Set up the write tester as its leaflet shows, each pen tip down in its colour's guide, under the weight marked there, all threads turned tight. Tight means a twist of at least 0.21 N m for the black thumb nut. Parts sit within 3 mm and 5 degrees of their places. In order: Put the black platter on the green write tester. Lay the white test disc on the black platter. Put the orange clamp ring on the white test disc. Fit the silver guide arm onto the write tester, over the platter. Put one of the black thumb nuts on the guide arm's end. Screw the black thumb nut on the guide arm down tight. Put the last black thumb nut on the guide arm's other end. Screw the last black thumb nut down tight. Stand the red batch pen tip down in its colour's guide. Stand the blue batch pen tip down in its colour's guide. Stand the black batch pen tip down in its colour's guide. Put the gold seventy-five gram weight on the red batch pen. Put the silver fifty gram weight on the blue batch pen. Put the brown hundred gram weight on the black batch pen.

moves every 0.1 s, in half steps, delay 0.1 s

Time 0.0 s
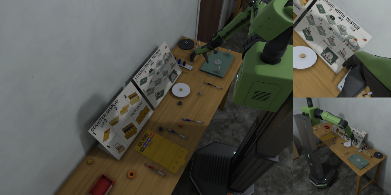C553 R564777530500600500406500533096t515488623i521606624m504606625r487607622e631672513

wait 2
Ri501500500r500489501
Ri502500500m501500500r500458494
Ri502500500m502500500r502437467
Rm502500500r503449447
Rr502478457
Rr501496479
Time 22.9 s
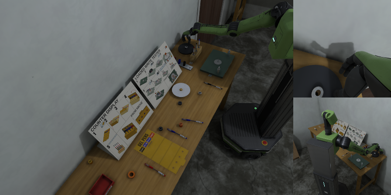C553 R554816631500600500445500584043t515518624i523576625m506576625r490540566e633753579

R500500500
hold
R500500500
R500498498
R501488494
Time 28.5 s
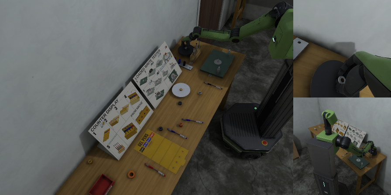C553 R550812607504600495435507576015t516533624i524563625m505563625r490542557e636761571

R500472498e500474500
R500456498e500460500
R502446500e500454502
R502446500e500452502
R500452500e498454500
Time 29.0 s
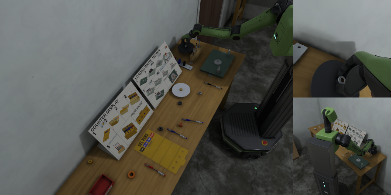C553 R550804607505600495436507576015t516533624i524563625m505563625r490543556e636754571

R500466498e498458498
hold
R500496500
hold
hold
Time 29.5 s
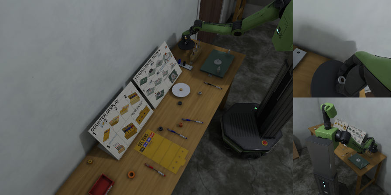C553 R550797607505600495435507576015t516533624i524563625m505563625r490543556e636746571

hold
R500476498500502500500
R500454498500504500500
R500428500500508500500
R503414496500508500500
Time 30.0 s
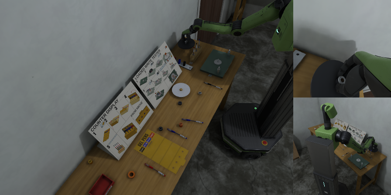C553 R550793607504600495437507577015t516533624i524563625m505563625r490543556e636745571

R512406488500508500500t500518493i499491497
R528412478500508500500
R546432467500508500500
R560456457500506500500
R571482447500504500500
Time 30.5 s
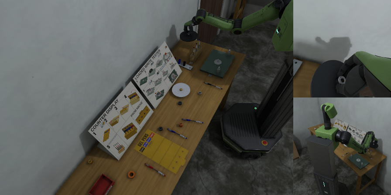C553 R555772603503600495443506582015t515533623i524563625m505563625r490543556e638745574

R578494442500500500500
R583500439500498500500
R585500437500494500500
R588502435500490500500
R588502433500488500500
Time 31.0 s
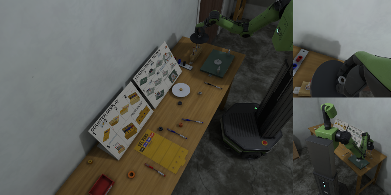C553 R575769589502600496443504582015t515533623i524563625m505563625r490543556e654754573

R588502433500484500500
R588502433500480500500
R586508433500476500500
R584516435500472500500
R572538445500470500500
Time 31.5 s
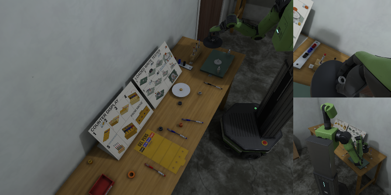C553 R598769572501600498431503572015t515533623i524563625m505563625r490543556e676759570

R553558458500470500500
R530576475500474500500
R514584486500478500500
R505584493500482500500t501518494m500487494
R501576496500486500500
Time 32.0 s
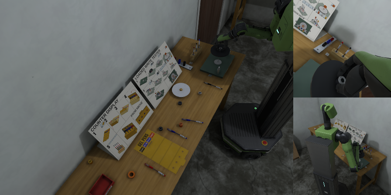C553 R610783563502600498416502554015t515533623i524563625m505563625r490543556e699759565

R500560498500490502500
R500542498500494502500
R500520500
hold
R500498500500500500500
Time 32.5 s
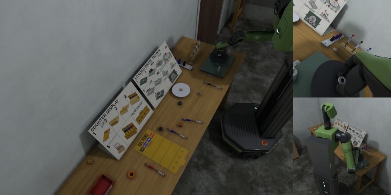C553 R610799563502600498411502545015t515532624i524562624m506563625r490543556e704759562

R500498498
hold
R500504498500498498500
R498508498
R496510497500498498500
R498510498500498500500
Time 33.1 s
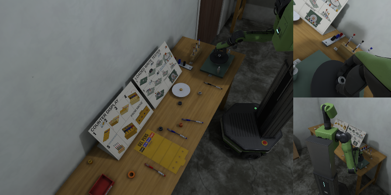C553 R610800563502600498411503545015t515532624i524562624m506563625r490543556e704759561

R500510498500498500500
R502510498500498500500
R500510498500498500500
R500510500
R500510500500498500500
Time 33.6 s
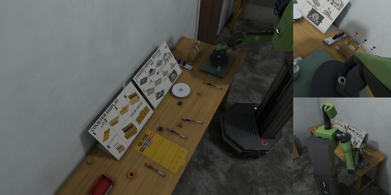C553 R610803562503600498410503543015t515532624i524562624m506563625r490543556e704760560

R500510500
R500510500500498500500
R500510500
R500512498500498500500
R500512498
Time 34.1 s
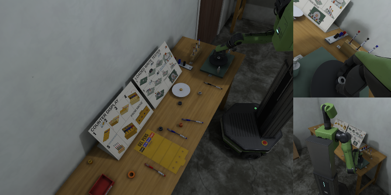C553 R610806562503600498409503542015t515532624i524562624m506563625r490543556e705760559

R500510500500498500500
R500510500
R500510498500498500500
R500510498
R500510500
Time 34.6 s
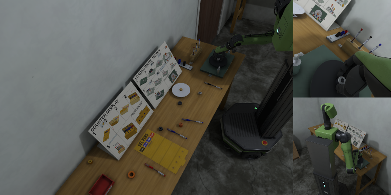C553 R610809562503600498409503540015t515532624i524562624m506563625r490543556e705760558

R502510500
R500506500500498500500
Rt502519494i498492497
hold
hold
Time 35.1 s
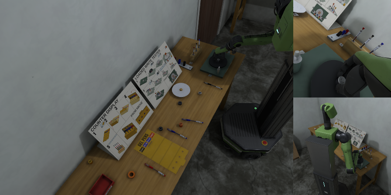C553 R610811562503600499408503539015t515532624i523562624m505562625r490543556e705760558

Rt501510497i499496499m500494497
Rt500500499i501500500m500500501
Rt500499500i501501500m500502500
Rt500498500i500503500m500503500
Rt500497500i500504500m500504500
Rt500491500i500508500m500508500r500499502
Rm500509500r500499505
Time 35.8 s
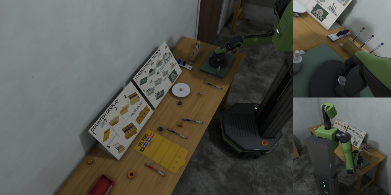C553 R610811562503600499408503539021t515529624i524566624m505565625r490543556e705760558

R500502500i500505501m501509501r500499505
Rm501507501r500499506
Rr500499505
R500492500500502500500i500502501r500499504
R500476500500504500500
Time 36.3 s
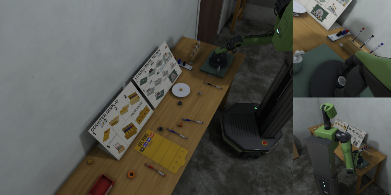C553 R610811562503600499408503539038t515521624i524572625m506576625r490541564e705760558

R500458500500506500500i500501500m500499500r500500501
R500446498500508500500m500496500r500500501
R500440498500508500500
R500440500500508500500
R500446500500508500500
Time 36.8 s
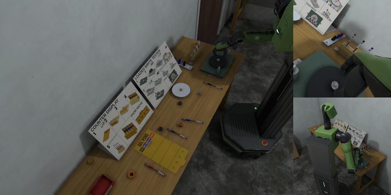C553 R610799562502600498411503545038t515521624i524574626m506574626r490540566e704759561

R500458500500508500500
R500474500
hold
hold
R500500500
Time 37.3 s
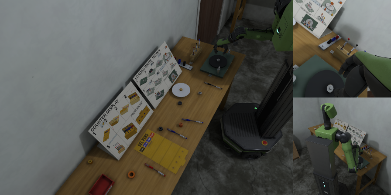C553 R610791562502600498413503549038t515521624i524574626m506574626r490540566e702759563

hold
B496500503
B483500514
B467499529
R507496497 B455498540
B453498541
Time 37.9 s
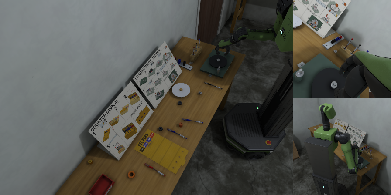C553 R614792557503600498410503544038t515521624i524574626m506574626r490540566e705759563

B459499534
B473499522
B489500512
R494504501 B499500514
R494504499 B499500529
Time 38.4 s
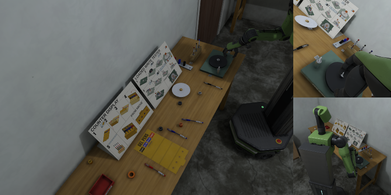C553 R624791549502600498406502535038t515521624i524574626m506574626r490540566e715759563

B496500548
R503498496 B494500561
B493499568
B493499569
B494499563
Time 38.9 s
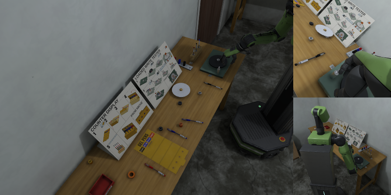C553 R617791530503600499401503516038t515521624i524574626m506574626r490540566e705759562

B495500552
B496500538
B498500521
hold
R500500502
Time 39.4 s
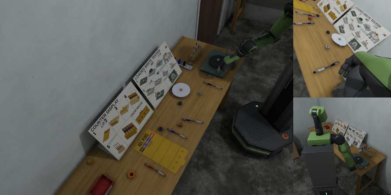C553 R614791515503600499400503502038t515521624i524574626m506574626r490540566e695759559

hold
hold
hold
R498492500506494501500t500504501i500494500m500494500
R496484501512488500500t500511501i500489500m500489500
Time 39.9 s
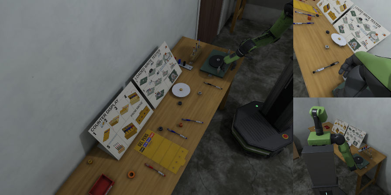C553 R614791516503600500400503502037t515521624i524573626m506573626r490540566e695759559

R487480504520478499500t500505499i499497499m500497499r500500499
R481484507527470496500t500502500i500497500m500497500r500499500
R472494508533462495500t500502499i500498499m500498499r500499500
R464502508537454494500t501511498i500493499m500493499r500500499
R458510507540450492500t500502500i500497500m500497500r500501500
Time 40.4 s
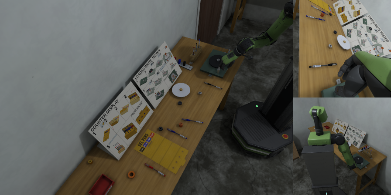C553 R609788518502597523403508478021t515528624i524565625m506565625r490540566e688761556

R454514507538450490500t500503499i500499500m500499499
R453518504536450490500t501509497i499495499m500495498r500500498
R453520502534448489500t500501500i500499500m500499500r500500501
R451522500534448489500t500506498i499497499m500496499r500500499
R452522498532448489500t499493503i501503501m500503502r500500502
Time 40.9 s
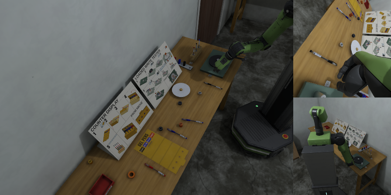C553 R597792521493585553423530443008t516537622i523560624m506560624r490540565e677763547

R450522496530446489500r500500501
R450522494530446489500
R451522490528444490500
R453522488526444490500
R454522484526444490500
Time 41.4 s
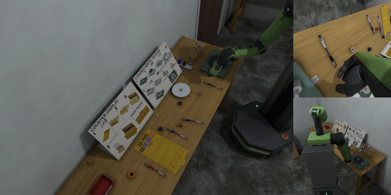C553 R583797520472570565461554425016t515531625i524562625m506562625r490540566e667763538

R454522482526442488500
R455522478524442490500
R457522477524442492500
R460522473522442491500
R460522471522442491500
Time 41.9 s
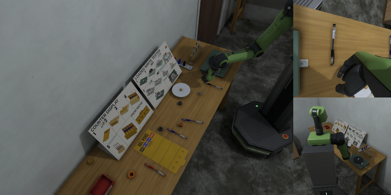C553 R570803515446560558505572431016t515531625i524562625m506562625r490540566e658762530

R462520470522442491500
R465520466520440491500
R469520465519440493500
R471520465519440493500
R476516464517440495500
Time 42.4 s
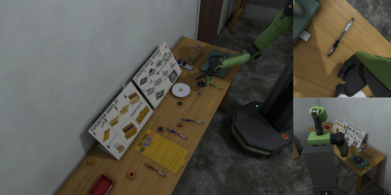C553 R560808506425557534542581458016t515531625i524562625m506562625r490540566e651759522

R478514464517440495500
R483512469517446497500
R486508475514454498500
R493506483511466498500
R496502489506476499500
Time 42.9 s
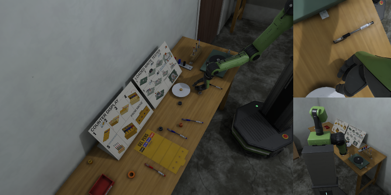C553 R554811498418557505557582494016t515531625i524562625m506562625r490540566e646756517

R499500496504488501500
hold
hold
hold
R492504499
R484508499
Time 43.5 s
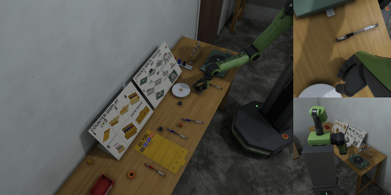C553 R554812497418557499557582500016t515531625i524562625m506562625r490540566e646756516

R480510501500502500500
R480510501
R480508499
R480508499
R482504499
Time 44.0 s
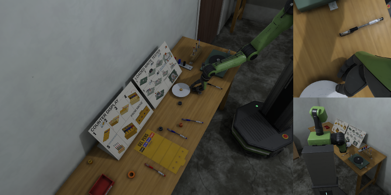C553 R549814497418557500557582500016t515531625i524562625m506562625r490540566e641753515

R484502499
R486502498500502500500
R488500498
R488500498
R488500500
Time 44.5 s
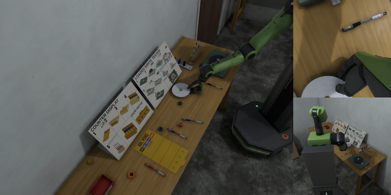C553 R545815497418557501557582499016t515531625i524562625m506562625r490540566e636749513

R488500500
R490500500
R490498498
R492498499
R496500499
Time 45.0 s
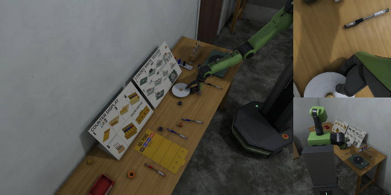C553 R542815497418557501557582499016t515531625i524562625m506562625r490540566e633746512

hold
hold
Rt500506500i500496500m500496500
Rt500507500m500495500
Rt500507500i500495500m500495500
Rt500506500i500495500m500495500
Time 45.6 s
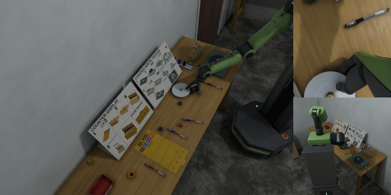C553 R541815497418557501557582499007t515536625i524559625m506558625r490540566e632745511

Rt500506500i500495500m500495500
Rt500502500i499495500m500494500
Rt500506498i499499499m500498499r500500499
Rt501510497i499498499m499499498r500500497
Rt501510496
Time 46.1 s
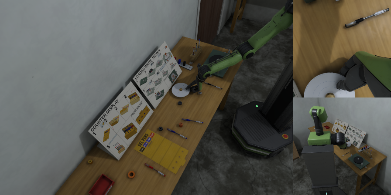C553 R541815497418557501557582499001t515539625i524555626m507554626r490540566e632745512

Rt501508497m500498498r500500497
Ri499497499r500500497
hold
Rr500501497
hold
R500498500500498502500
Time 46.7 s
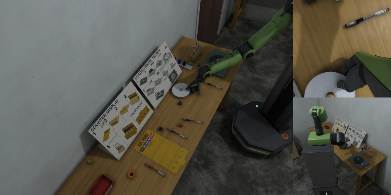C553 R541815497418557501557582499000t515540625i524556626m507555625r490541561e632745512

R500496502499496506500
R501494504500494510500
R503492505500494512500
R501488504500494514500
R501488504500494514500
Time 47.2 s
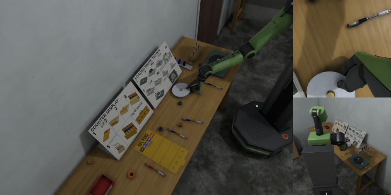C553 R541813497414552498552586501000t515541624i523555625m507555625r490541559e636749514

R501488504500494514500
R501488504500494514500
R501488504500494514500
R504488503498494514500t500505499m499497499
R504486503497496516500
